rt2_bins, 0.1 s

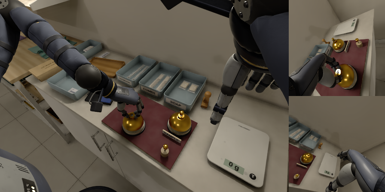R 500 -244 1205, 0 0 -100, 100 0 0, 96, tips 15 -12 123, 21 106 124, 4 106 125, -13 107 122, -28 104 102. L 458 29 948, 0 1 -100, -83 55 1, 17, tips 15 -31 124, 24 -63 125, 6 -62 125, -10 -42 56, -22 -42 51. Camera 265 -272 1409, 46 52 -72, 71 -70 -5

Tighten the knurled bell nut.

0 128 128 128 128 128 128 0 128 128 128 128 128 128 128 128 128 128 128 128 128 128 128 128 128 129 129 127 105 250 128 128 128 128 128 128 128 128 128 128 128 128 128 128 128
